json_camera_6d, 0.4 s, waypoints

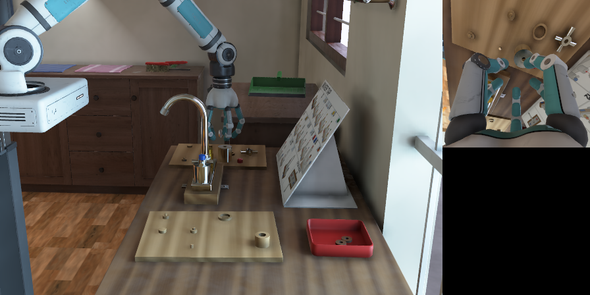R 3 -43 1627, 0 96 29, 84 16 -51, 55, tips 0 -35 146, 34 -11 147, 21 28 147, -21 29 146, -34 -10 147. Base. Camera 1352, 0 -95 -30
{"arm": {"position": [0.003, -0.043, 1.627], "rotation": [0.538, -0.246, 0.806, 0.843, 0.157, -0.514], "gripper": 0.055, "thumb": [0.000, -0.035, 0.146], "index": [0.034, -0.011, 0.147], "middle": [0.021, 0.028, 0.147], "ring": [-0.021, 0.029, 0.146], "little": [-0.034, -0.010, 0.147]}, "base": [0.000, 0.000, 0.000]}

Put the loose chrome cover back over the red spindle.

{"arm": {"position": [0.013, -0.034, 1.653], "rotation": [0.377, -0.273, 0.885, 0.926, 0.113, -0.360], "gripper": 0.055, "thumb": [0.000, -0.036, 0.146], "index": [0.034, -0.011, 0.147], "middle": [0.021, 0.028, 0.147], "ring": [-0.021, 0.029, 0.146], "little": [-0.035, -0.010, 0.147]}, "base": [0.000, 0.000, 0.000]}
